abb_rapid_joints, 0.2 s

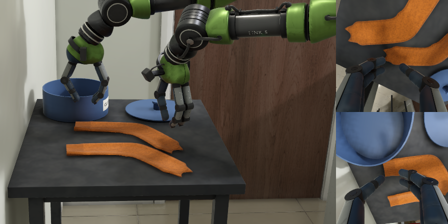R joints 7 10 73 -12 -44 -162, 579 -303 86, 0 0 -100, -94 34 0, 30, tips 0 -24 145, 12 23 146, -12 23 146. L joints -40 8 74 29 -52 131, 420 -121 79, 0 0 -100, 23 -97 0, 29, tips 0 24 145, 12 -22 146, -12 -22 146. Torso joints 813. Base. Camera 887 1009 523, -35 -87 -33, -93 36 4
T_ROB_R: MoveAbsJ [7.4,9.7,73.0,-11.8,-44.1,-161.8], vmax, fine, tool0;
T_ROB_R: g_MoveTo 29.6;
T_ROB_R: Set_thumb [0.0,-23.9,145.4];
T_ROB_R: Set_index [11.5,22.8,146.4];
T_ROB_R: Set_middle [-11.5,22.8,146.4];
T_ROB_L: MoveAbsJ [-40.3,7.9,74.0,29.1,-51.7,131.4], vmax, fine, tool0;
T_ROB_L: g_MoveTo 29.1;
T_ROB_L: Set_thumb [0.0,24.0,145.4];
T_ROB_L: Set_index [11.5,-22.2,146.1];
T_ROB_L: Set_middle [-11.5,-22.2,146.1];
Set_torso [812.9];
Set_base [0.0,0.0,0.0];

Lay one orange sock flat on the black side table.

T_ROB_R: MoveAbsJ [7.6,10.2,70.5,-11.3,-41.8,-162.3], vmax, fine, tool0;
T_ROB_R: Set_thumb [0.0,-24.2,145.5];
T_ROB_R: Set_index [11.5,23.3,147.1];
T_ROB_R: Set_middle [-11.5,23.3,147.1];
T_ROB_L: MoveAbsJ [-40.4,7.7,73.4,29.2,-50.3,131.3], vmax, fine, tool0;
T_ROB_L: g_MoveTo 29.6;
T_ROB_L: Set_thumb [0.0,24.3,145.4];
T_ROB_L: Set_index [11.5,-22.6,146.2];
T_ROB_L: Set_middle [-11.5,-22.6,146.2];
Set_base [0.1,-0.1,0.0];
